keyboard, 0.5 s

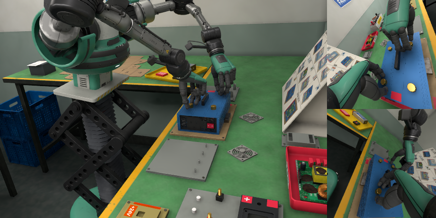R 64 402 936, 1 100 -1, 63 0 77, 27, tips 15 26 125, 24 67 125, 6 68 126, -10 41 66, -22 39 59. L 187 403 1038, 1 100 1, -28 0 96, 27, tips 15 -26 124, 23 -68 125, 6 -67 125, -10 -41 66, -21 -39 59. Base. Camera 492, -3 41 91, 100 8 0

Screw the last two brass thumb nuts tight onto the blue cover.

R> a1 q22 x1 L> a1 f1 q22
